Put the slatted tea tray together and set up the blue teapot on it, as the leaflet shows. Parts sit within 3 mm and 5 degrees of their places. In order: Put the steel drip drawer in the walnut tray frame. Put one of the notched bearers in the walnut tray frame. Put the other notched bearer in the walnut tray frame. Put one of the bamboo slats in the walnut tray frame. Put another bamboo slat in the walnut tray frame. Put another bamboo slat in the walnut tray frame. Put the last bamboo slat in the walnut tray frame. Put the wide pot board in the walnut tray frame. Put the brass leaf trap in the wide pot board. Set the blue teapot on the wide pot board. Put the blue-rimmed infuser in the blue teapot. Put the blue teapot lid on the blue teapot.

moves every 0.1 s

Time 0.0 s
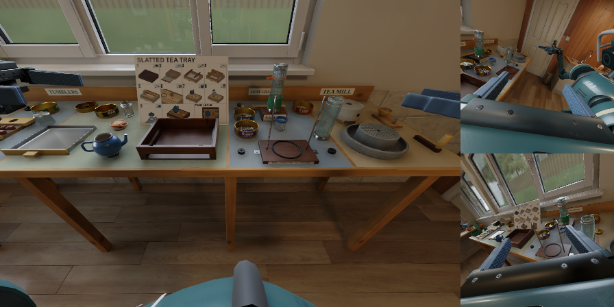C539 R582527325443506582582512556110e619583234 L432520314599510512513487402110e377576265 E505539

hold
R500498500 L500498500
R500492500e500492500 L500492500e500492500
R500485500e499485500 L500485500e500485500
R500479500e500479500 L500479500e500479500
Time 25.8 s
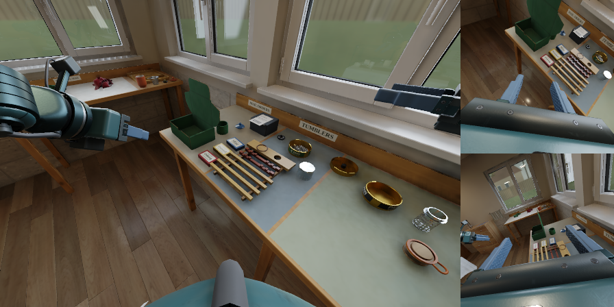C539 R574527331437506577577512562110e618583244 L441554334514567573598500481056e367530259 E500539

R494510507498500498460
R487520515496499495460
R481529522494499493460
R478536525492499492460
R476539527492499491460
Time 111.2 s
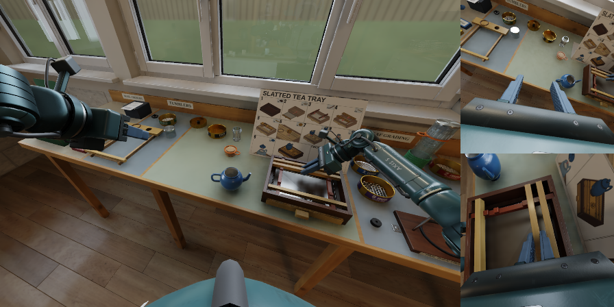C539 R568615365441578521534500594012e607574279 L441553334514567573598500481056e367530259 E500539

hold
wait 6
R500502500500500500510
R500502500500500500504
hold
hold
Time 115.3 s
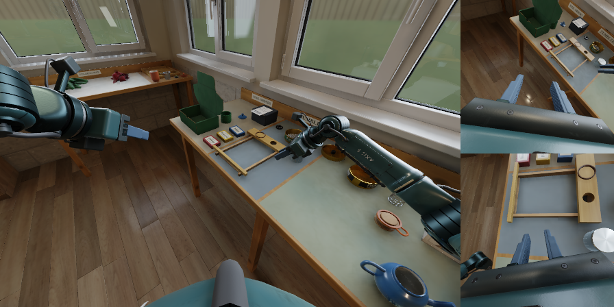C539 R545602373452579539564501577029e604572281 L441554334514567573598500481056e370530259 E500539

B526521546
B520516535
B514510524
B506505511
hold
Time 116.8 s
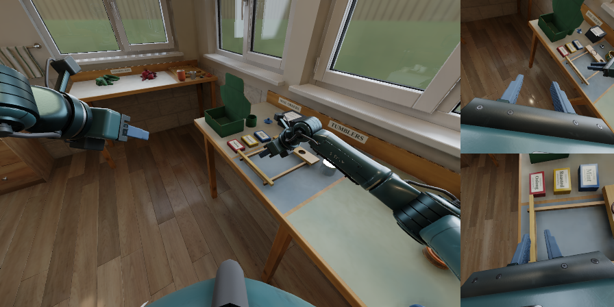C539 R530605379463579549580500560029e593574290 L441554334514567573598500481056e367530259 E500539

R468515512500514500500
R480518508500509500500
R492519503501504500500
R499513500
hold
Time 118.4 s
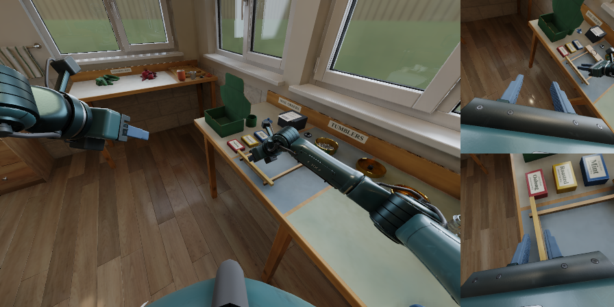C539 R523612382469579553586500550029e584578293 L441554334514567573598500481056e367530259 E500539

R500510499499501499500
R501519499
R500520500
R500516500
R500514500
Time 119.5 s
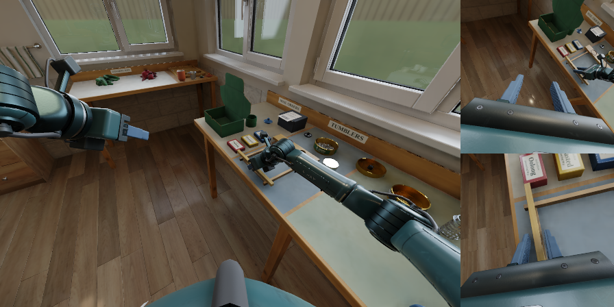C539 R523624382470579553587500549029e582582292 L441554334514567573598500481056e367530259 E500539

hold
hold
hold
hold
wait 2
R500489500
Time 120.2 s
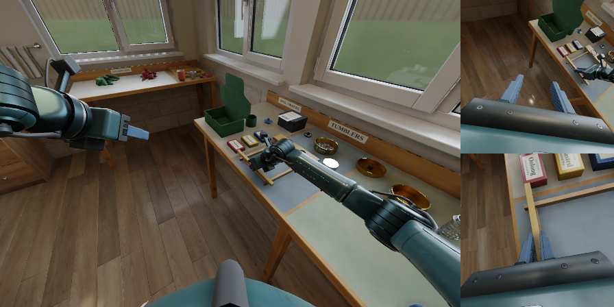C539 R523623382470579553587500549012e582582292 L441554334514567573598500481056e367530259 E500539

R501477500
R503470497500499500500
R506470493500496500500
R513472488500493500500
R519475483499490500500
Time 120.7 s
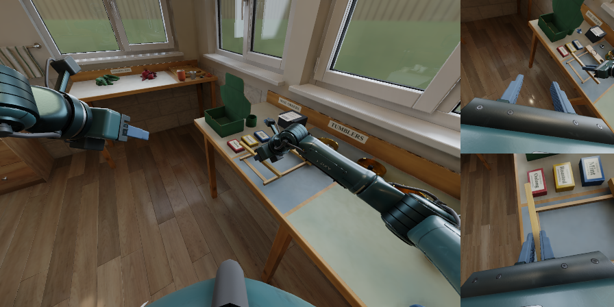C539 R527608378466579551583499556012e589577292 L441554334514567573598500481056e367530259 E500539

R524479477499488501500
R527483473499486501500
R530488470499484500500
R532490469500483500500
R532492469500484501500
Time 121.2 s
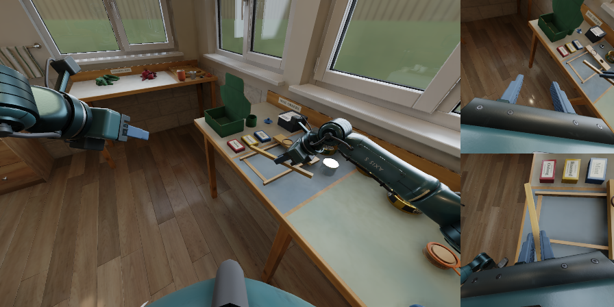C539 R543599362453579540564499577012e606572280 L441554334514567573598500481056e367530259 E500539

R529494471499485501500
R523496477499488500500
R516498484499491500500
R508499492
R503500498500499500500
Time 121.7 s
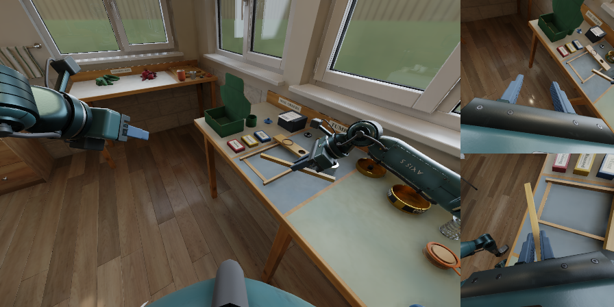C539 R552598353447579531551501586012e615568271 L441554334514567573598500481056e367530259 E500539

hold
hold
B499499499
B496497493
B489493483
B481488470
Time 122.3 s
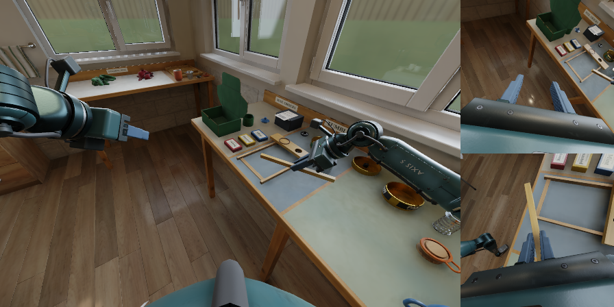C539 R552598353448579531551500586012e616568271 L441554334514567573598500481056e368530258 E500539

B474484458
B468480448
B462477440
B457474433
B454473428
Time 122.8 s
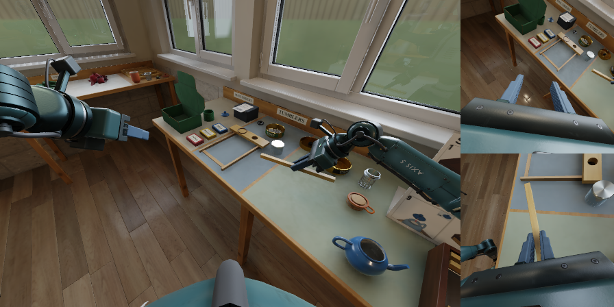C539 R552598353447579531551500586012e615568271 L441554334514567573598500481056e368530259 E500539

B452472425
B451472424
B452472425
B455474429
B459476434
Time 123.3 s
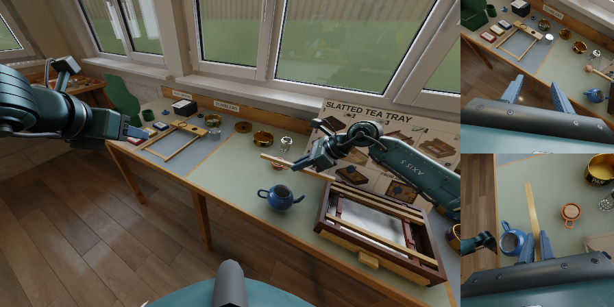C539 R552598353447579531551500586012e615569271 L441553334514567573598500481056e367530259 E500539

B464478442
B469481451
B476485461
B483489472
B491494485
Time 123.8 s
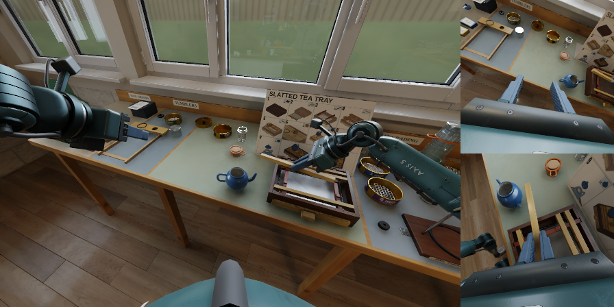C539 R552598353447579531551500586012e615569271 L441553334514567573598500481056e367530259 E500539

hold
hold
R508506493500496500500 B500500500
R519512483500491500500
R525516479500489501500
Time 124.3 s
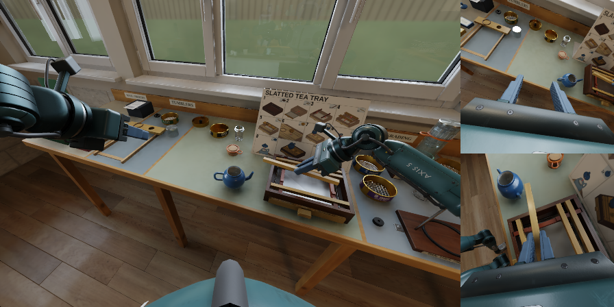C539 R556600350446579528545500589012e618568268 L441554334514567573598500481056e367530259 E500539

R523519480500489501500
R514520487500492500500
R506518494
R501511498
hold
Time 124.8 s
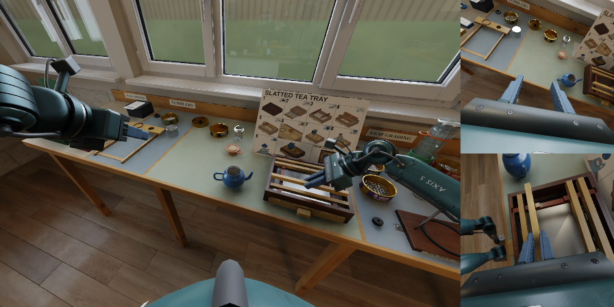C539 R562609344442579521535500594012e620569262 L441554334514567573598500481056e367530259 E500539

R500500500
hold
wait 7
R502501499
R503502498
R502505498
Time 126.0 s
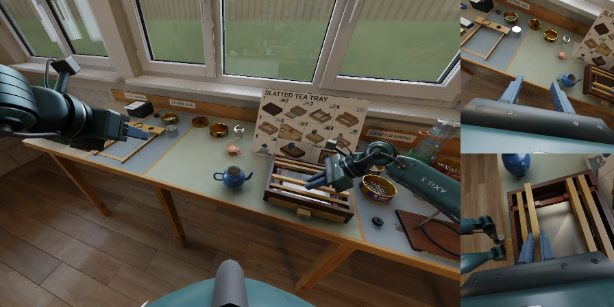C539 R563610343443579521535500594012e621569261 L441554334514567573598500481056e367530259 E500539

R500508499
R500509500
R500508501
R500505502
R501502502
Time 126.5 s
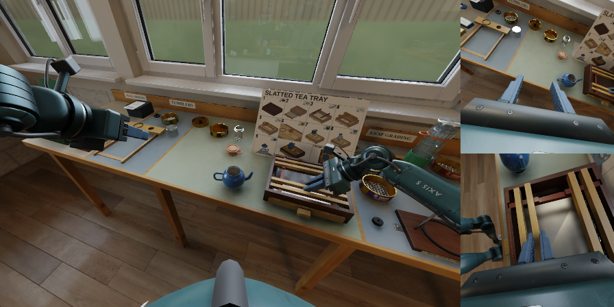C539 R563614343442579521535500594012e620570261 L441554334514567573598500481056e367530259 E500539

R500501499
R500501497
R500501499
R500501502
R500501502
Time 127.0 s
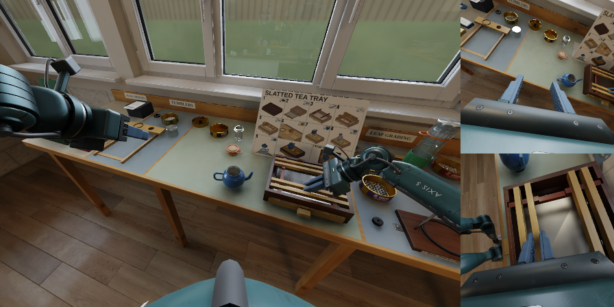C539 R563614343443579521535500594012e620570261 L441554334514567573598500481056e367530259 E500539

R500501500
hold
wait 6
R500501500500500500510
R500501500500500500504
R500500500
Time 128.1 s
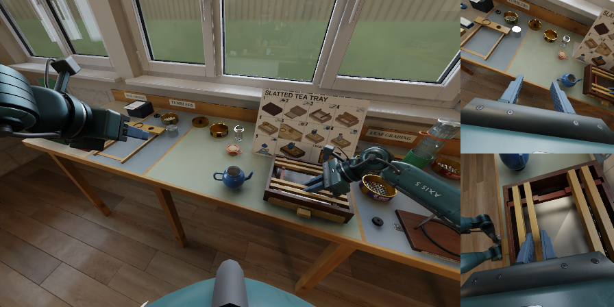C539 R563615343443579521535500594016e620570261 L441554334514567573598500481056e367530259 E500539

hold
R500493500
R500482500
R500474508500502500540
R499473520500507501540
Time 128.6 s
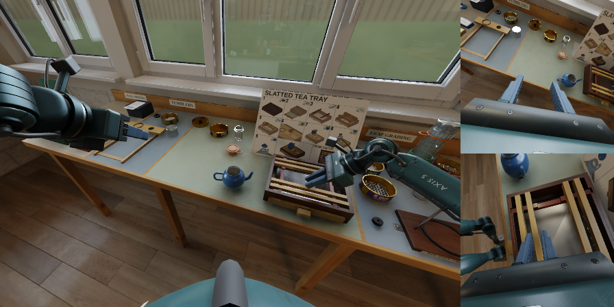C539 R563606346443579523537500593023e620568262 L441553334514567573598500481056e367530259 E500539

R498479529500511501540
R499487530500511500540
R499494522500508500536
R500498510500504500500
hold
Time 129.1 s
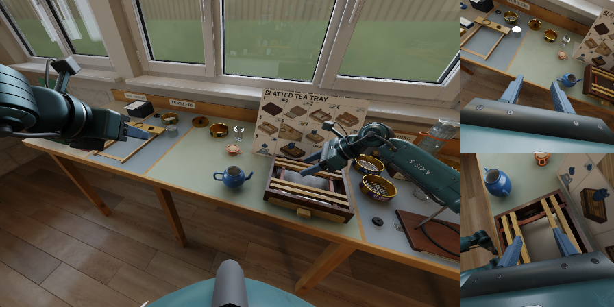C539 R563601356446579530550501587068e617568269 L441554334514567573598500481056e367530259 E500539

hold
hold
B502501502
B509504510
B518508522
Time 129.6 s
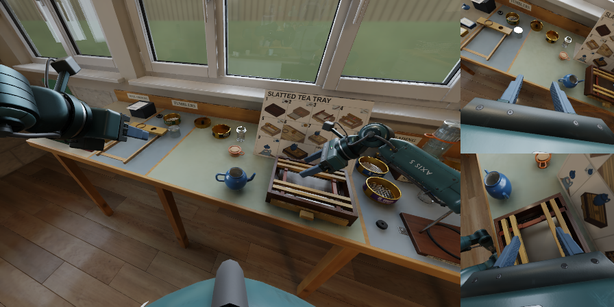C539 R563601356446579531550500587072e617568268 L441553334514567573598500481056e368530260 E500539

B528513535
B537517545
B544521553
R499500501 B550524561
B555527567
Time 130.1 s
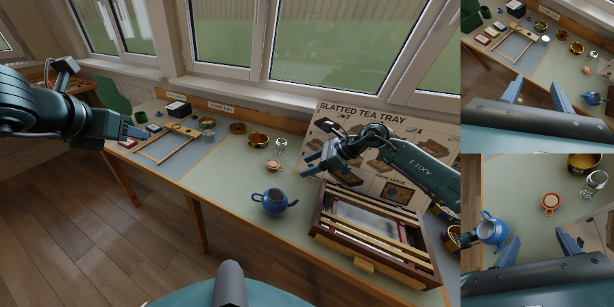C539 R562601356446579530550500587072e619568263 L441553334514567573598500481056e369530259 E500539

B558529571
B559530573
B559530573
B557529571
B554527567
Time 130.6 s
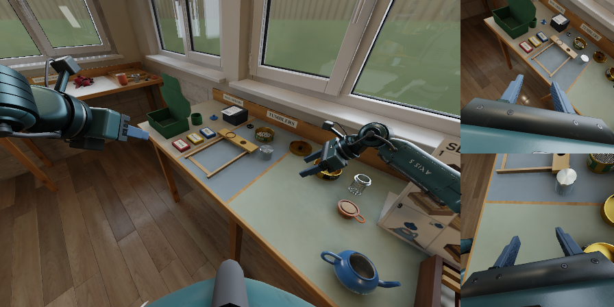C539 R562601356446579530550501587072e616568269 L441554334514567573598500481056e367530259 E500539

B550524562
B544521555
B537518546
B529514535
B520509524
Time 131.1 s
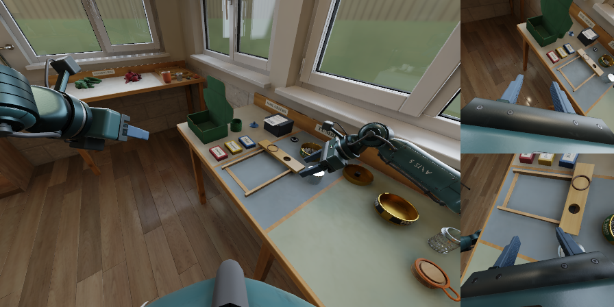C539 R563601356447579530550501587072e618568267 L441554334514567573598500481056e369530259 E500539

B511504513
hold
hold
hold
hold
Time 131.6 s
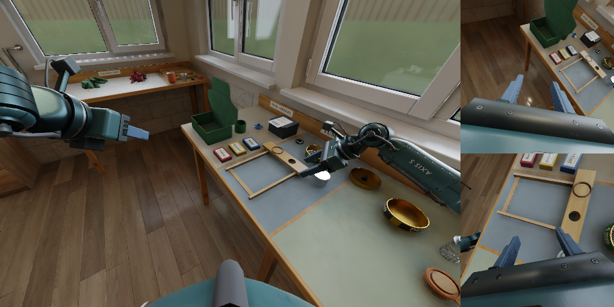C539 R563601356446579530550500587072e617568269 L441553334514567573598500481056e367530259 E500539

hold
R499501513500505500500
R498502528500510500500
R496503541500515500500
R496503548501518500500
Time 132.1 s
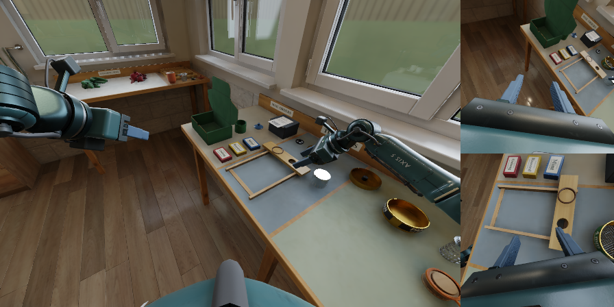C539 R561602370452579539564501577072e612570276 L441554334514567573598500481056e367530259 E500539

R496503552501519499500
R496505552501519499500
R496509549501518500500
R498513543501516500500
R499518528501511499500
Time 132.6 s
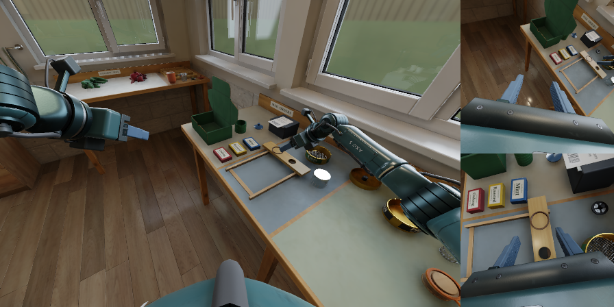C539 R560607395466578552584501554072e595569292 L441554334514567573598500481056e367530259 E500539

R500520513501505499500
R501514504501502500500
hold
hold
hold
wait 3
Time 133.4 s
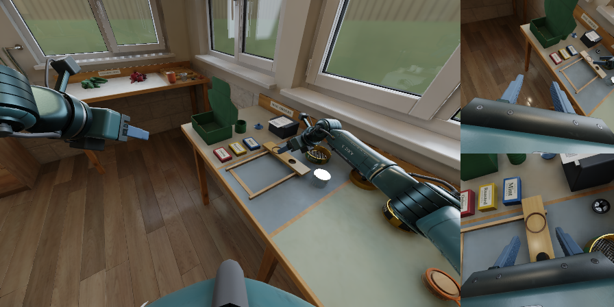C539 R560612397468578554586500551072e591571293 L441554334514567573598500481056e367530259 E500539

R499510501
R498519501
R498521500
R499516500
R500514500
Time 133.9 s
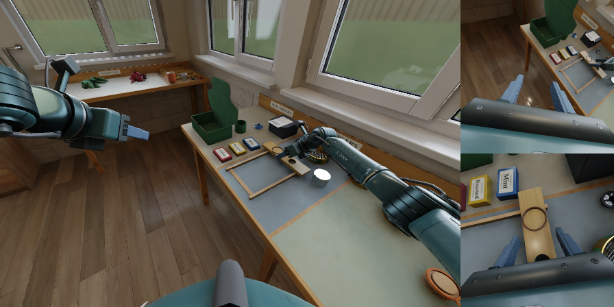C539 R559621397468578554586500551072e589573293 L441554334514567573598500481056e367530259 E500539

R500513500
R500508500
hold
hold
R499500500500500500460
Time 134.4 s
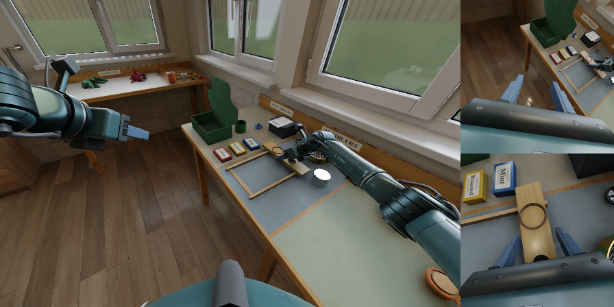C539 R559624397468578554586500551072e588574293 L441554334514567573598500481056e367530259 E500539

R500500500500500500460
R500500500500500500460
R500500500500500500460
R500500500500500500490
R500500500500500500490
R500500500500500500490
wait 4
R500488500
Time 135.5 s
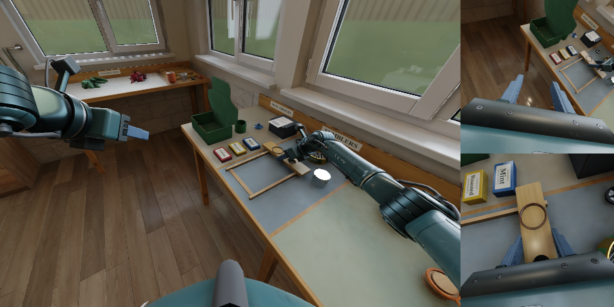C539 R559624397468578554586500551055e588574293 L441554334514567573598500481056e367530259 E500539

R500476500
R498468498500498500500
R495468494500495500500
R490469489500490500500
R487471484500486500500
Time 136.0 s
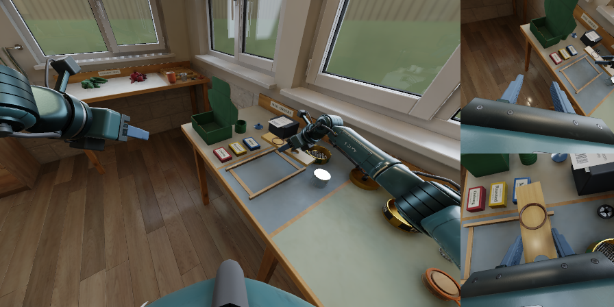C539 R556607393463578550580500560055e593570293 L441554334514567573598500481056e367530259 E500539

R485477481500483501500
R484482481500483501500
R484487481499483500500
R485489481499483500500
R487492483500485500500
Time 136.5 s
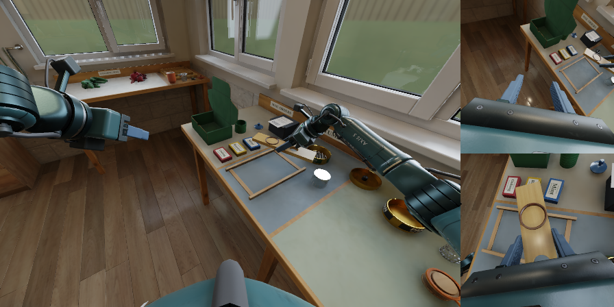C539 R548598383449578536557500582055e596567292 L441554334514567573598500481056e367530259 E500539

R490494486500488500500
R494497492
hold
hold
hold
B498499498
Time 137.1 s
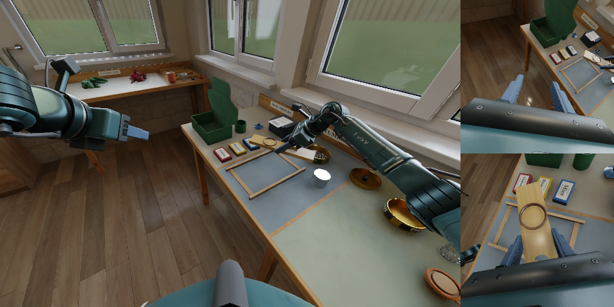C539 R546597380446578531551500586055e596567292 L441554334514567573598500481056e367530259 E500539

B492497494
B485493487
B477489480
B470486473
B463484467
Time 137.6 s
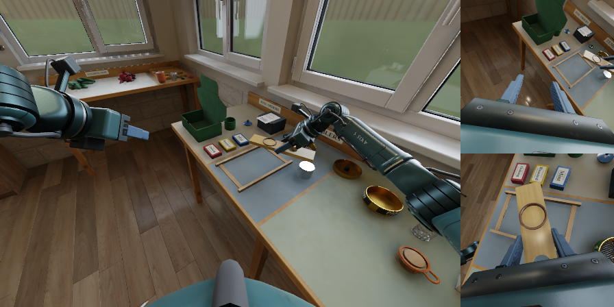C539 R546598380446578531551500586055e598567289 L441554334514567573598500481056e369530258 E500539

B456482462
B450479457
B446477453
B442476449
B439475447
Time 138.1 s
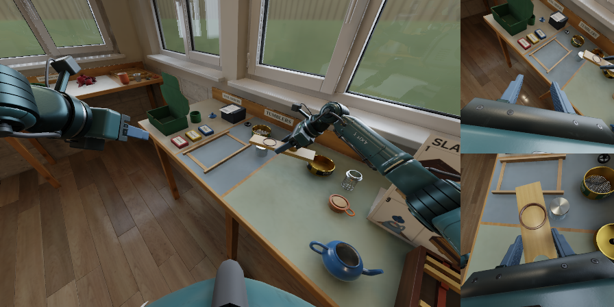C539 R546598380446578531551500586055e596567292 L441554334514567573598500481056e367530259 E500539

B437474445
B436473444
R500500500500499500500 B436474444
B437474445
B439475446
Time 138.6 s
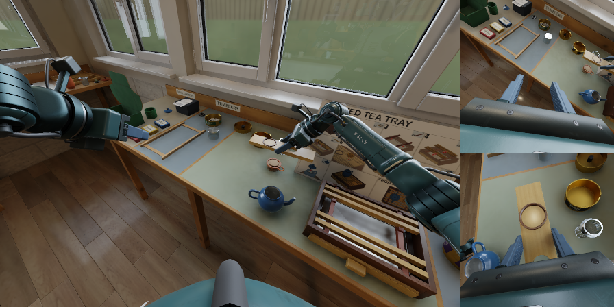C539 R546598380446578531550500587055e596567292 L441554334514567573598500481056e367530259 E500539

B441476449
B445477453
B450479456
B456481461
B462484466
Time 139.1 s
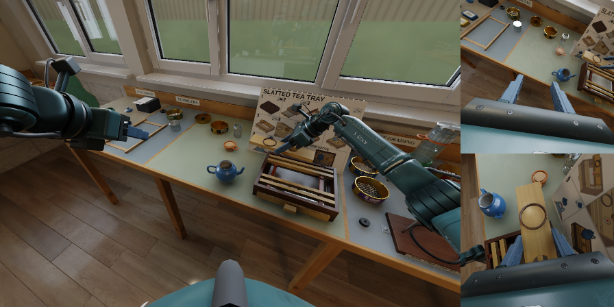C539 R546598380446578531550500587055e596567292 L441553334514567573598500481056e367530259 E500539

B469486473
B477489479
B484492486
B491496492
hold
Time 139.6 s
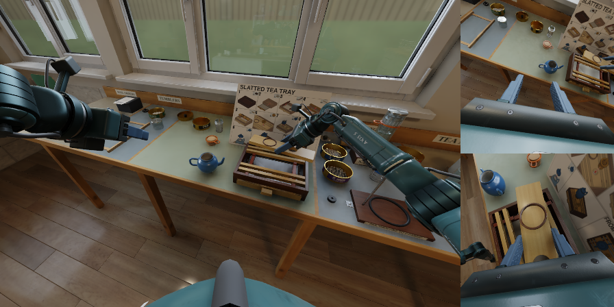C539 R545598380446578531550500587055e596567292 L441553334514567573598500481056e367530259 E500539

hold
hold
hold
hold
R495505496500496500500
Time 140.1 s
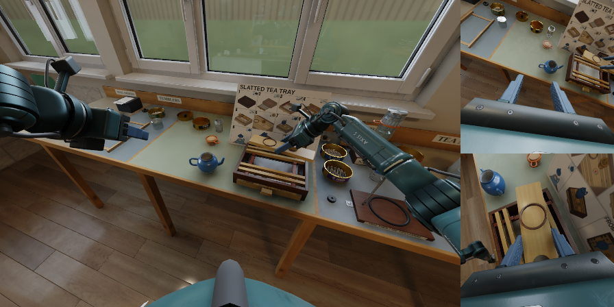C539 R546598380446578531550500587055e596567292 L441553334514567573598500481056e367530259 E500539

R491511492500492500500
R489516490500489500500
R489518490500489501500
R491518493500493501500
R497517497500497500500
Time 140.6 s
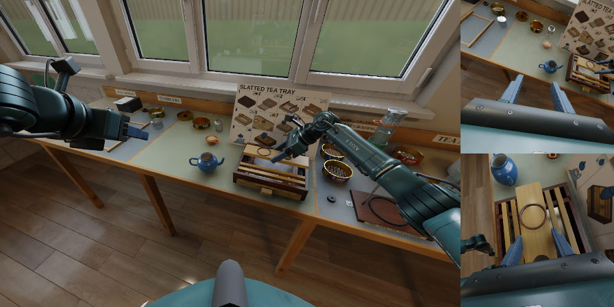C539 R540606376441578522535500594055e593571292 L441554334514567573598500481056e367530259 E500539

R500510499
hold
hold
R500499500
hold
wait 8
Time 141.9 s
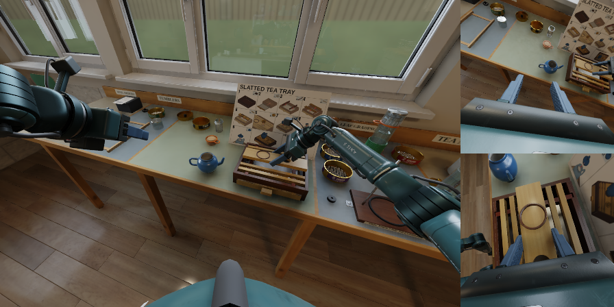C539 R540609376441578521534500594055e593572292 L441554334514567573598500481056e367530259 E500539

R499500501
hold
hold
hold
R500500499
R499501498501500500500
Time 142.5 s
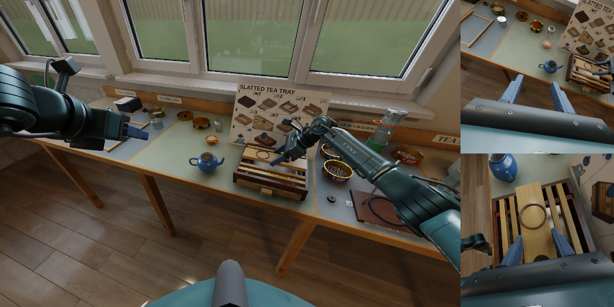C539 R540609376441578522534500594055e593572292 L441554334514567573598500481056e367530259 E500539

R499505498
R500508499
R500510500
R500509500
R500506501
